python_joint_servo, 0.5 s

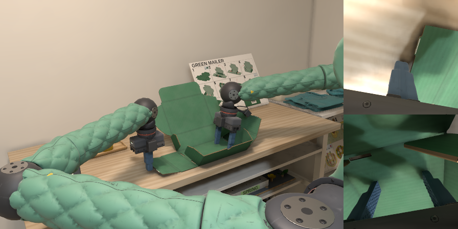R joints 103 45 -104 107 -77 73 -31, 753 -147 16, 0 20 -98, -100 0 0, 70. L joints 94 45 -91 107 93 -91 61, 757 183 19, 0 0 -100, 0 -100 0, 0. Torso joints 466. Base. Camera -189 614 566, 82 -46 -33, -51 -86 -5
right.servo_j([1.803, 0.792, -1.811, 1.872, -1.339, 1.273, -0.538])
right.gripper.move(0.070)
left.servo_j([1.636, 0.793, -1.582, 1.861, 1.615, -1.588, 1.064])
left.gripper.move(0.000)
torso.move(0.466)
base.move(0.000, 0.000, 0.000)

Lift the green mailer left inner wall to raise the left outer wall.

right.servo_j([1.794, 0.791, -1.815, 1.872, -1.346, 1.261, -0.539])
left.servo_j([1.628, 0.789, -1.561, 1.862, 1.625, -1.567, 1.072])
